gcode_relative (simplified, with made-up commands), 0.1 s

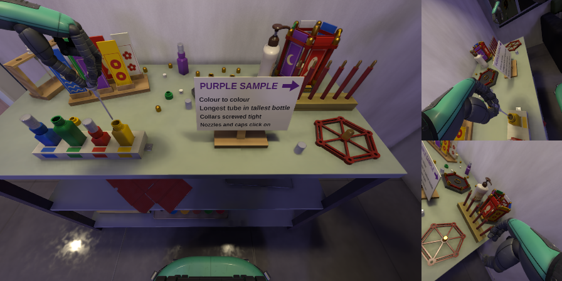R 539 -526 1050, -1 0 -100, 87 49 0, 38, tips 15 20 124, 23 73 125, 6 73 125, -10 40 66, -21 39 60. L 468 240 1033, -3 -11 -99, -50 86 -8, 4, tips 15 -36 125, 24 -55 125, 7 -56 126, -10 -43 56, -22 -42 51. Base. Head 0 40. Camera 171 0 1219, 61 0 -79, 0 -100 0

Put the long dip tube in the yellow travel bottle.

T1 G91 G1 X0.0 Y0.0 Z0.0 A0.0 B0.0 C0.0 S38.2
T2 G91 G1 X0.1 Y-0.8 Z-5.9 A0.0 B-0.5 C0.0 S0.0
